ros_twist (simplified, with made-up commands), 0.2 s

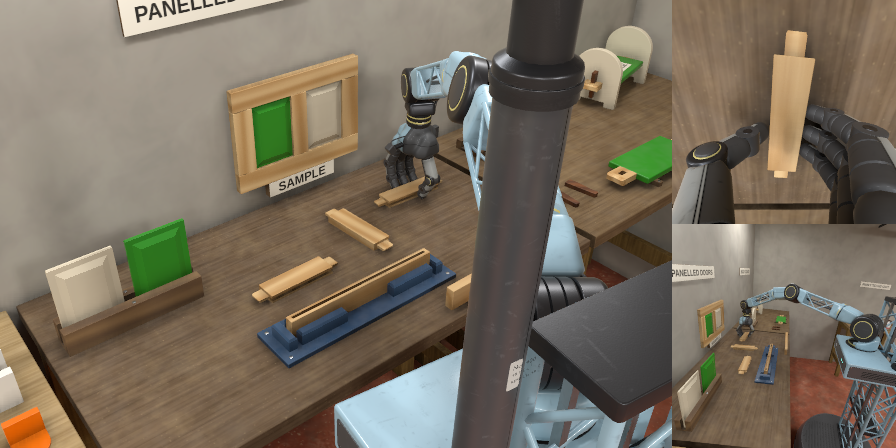R 899 -401 875, 2 0 -100, 99 13 2, 43, tips 0 -32 175, 30 35 178, 0 35 178, -30 33 178. Base. Camera -378 526 1814, 73 -40 -56, -49 -87 -1

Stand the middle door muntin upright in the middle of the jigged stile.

twist: {linear: {x: 0.000, y: 0.000, z: 0.000}, angular: {x: 0.00, y: 0.00, z: 0.00}}
gripper: {position: 0.024}
thumb: {thumb_x: 0.000, thumb_y: 0.052, thumb_z: -0.019}
index: {index_x: 0.000, index_y: -0.028, index_z: -0.008}
middle: {middle_x: 0.000, middle_y: -0.030, middle_z: -0.008}
ring: {ring_x: 0.000, ring_y: -0.030, ring_z: -0.008}
cmd_vel: {linear: {x: 0.000, y: 0.000}, angular: {z: 0.00}}
